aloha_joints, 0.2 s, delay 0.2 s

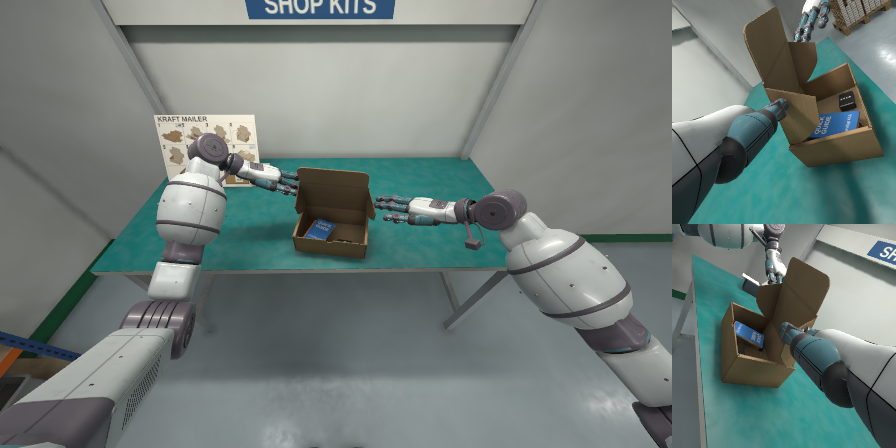R joints 35 48 -16 117 70 -59 -21, 638 -221 926, 18 18 -97, 61 75 26, 35, tips 72 128 92, 37 177 120, 6 189 126. L joints 56 21 -7 87 63 -93 -56, 780 209 929, 10 -11 -99, -30 95 -13, 31, tips 72 -128 92, 37 -170 128, 6 -189 126. Torso joints 492. Base. Head 0 48. Camera 188 0 1456, 67 0 -74, 0 -100 0
[0.980, 0.359, -0.121, 1.511, 1.091, -1.627, -0.980, 0.26, 0.072, -0.128, 0.092, 0.037, -0.170, 0.128, 0.006, -0.189, 0.126, 0.614, 0.841, -0.276, 2.039, 1.216, -1.032, -0.372, 0.29, 0.072, 0.128, 0.092, 0.037, 0.177, 0.120, 0.006, 0.189, 0.126, 0.492, 0.000, 0.000, 0.000, 0.000, 0.836]

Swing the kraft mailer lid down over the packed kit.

[0.954, 0.359, -0.111, 1.552, 1.065, -1.607, -0.928, 0.28, 0.072, -0.128, 0.092, 0.038, -0.177, 0.119, 0.006, -0.189, 0.126, 0.600, 0.837, -0.272, 2.055, 1.187, -1.021, -0.348, 0.30, 0.072, 0.128, 0.092, 0.039, 0.178, 0.118, 0.006, 0.189, 0.126, 0.492, 0.000, 0.000, 0.000, 0.000, 0.834]
